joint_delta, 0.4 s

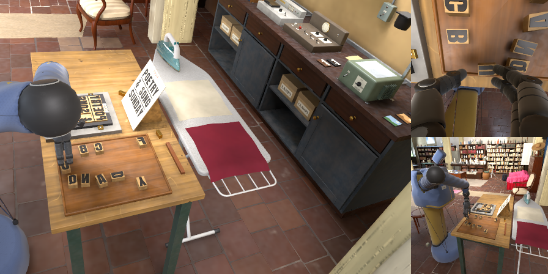R joints 115 38 -120 138 -65 2 -85, 517 -160 934, 1 3 -100, 1 -100 -3, 54, tips 0 -39 176, 15 38 178, -15 38 179. Torso joints 678. Base. Camera 506 -1172 1917, 40 65 -64, 91 -38 18

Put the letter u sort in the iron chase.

R500509485502493495418501t500500501i500500500m500500500 B500500500
